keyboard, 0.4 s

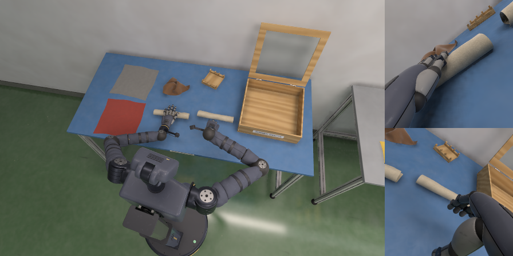R 51 1348 688, -9 99 5, 32 -2 95, 80, tips 15 -1 125, 21 95 126, 4 95 125, -12 94 122, -27 95 107. L -200 1518 870, 11 87 48, -18 49 -85, 28, tips 54 -105 73, 27 -143 97, 4 -153 102, -17 -144 97, -39 -121 86. Base. Camera 2341, -3 88 47, 100 4 0

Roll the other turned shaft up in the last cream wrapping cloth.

L> d5 w25 k1 z2 thumb 1 1 2 little 0 -1 0
